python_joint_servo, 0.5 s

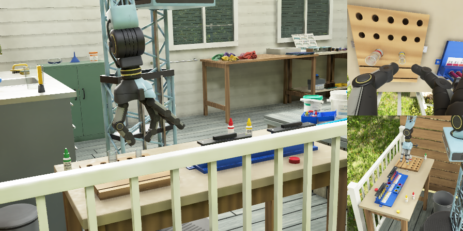R joints 59 69 11 104 -36 13 -93, 444 -432 121, 1 7 -100, 28 96 7, 28, tips 0 -27 176, 30 125 157, 0 25 178, -30 125 157. Torso joints 879. Camera 1372 -1140 432, -72 66 -21, 68 73 -5
arm.servo_j([1.036, 1.201, 0.196, 1.810, -0.627, 0.228, -1.627])
arm.gripper.move(0.028)
arm.move_thumb(0.000, -0.027, 0.176)
arm.move_index(0.030, 0.125, 0.157)
arm.move_middle(0.000, 0.025, 0.178)
arm.move_ring(-0.030, 0.125, 0.157)
torso.move(0.879)

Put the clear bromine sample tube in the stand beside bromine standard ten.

arm.servo_j([1.037, 1.271, 0.184, 1.753, -0.639, 0.211, -1.633])
arm.move_thumb(0.000, -0.026, 0.175)
arm.move_middle(0.000, 0.024, 0.179)
arm.move_ring(-0.030, 0.124, 0.156)
